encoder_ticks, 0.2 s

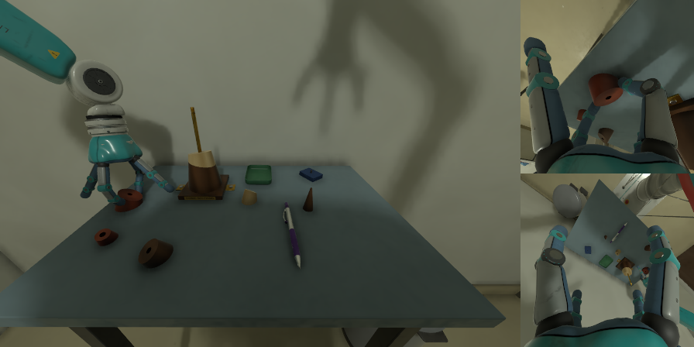R joints 133 48 -89 84 132 -98 -26, 408 -97 431, 0 0 -100, 0 100 0, 126, tips 0 -73 123, 72 0 123, 0 72 123, -72 0 123. L joints 98 62 -126 94 -57 52 37, 434 330 22, -20 -10 -97, 97 13 -22, 40, tips 0 29 123, 92 0 112, 0 -24 123, -91 0 113. Torso joints 383. Base. Camera 168 12 241, 87 11 -48, 13 -99 0
3558,2589,1038,3003,3554,932,1755,126,0,-73,123,72,0,123,0,72,123,-72,0,123,3163,2751,617,3120,1398,2643,2469,40,0,29,123,92,0,112,0,-24,123,-91,0,113,383,0,0,2048

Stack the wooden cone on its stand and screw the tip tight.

3558,2589,1038,3003,3554,932,1755,126,0,-73,123,72,0,123,0,72,123,-72,0,123,3172,2757,625,3124,1399,2661,2445,25,0,19,119,86,0,116,0,-11,117,-87,0,116,383,0,0,2048
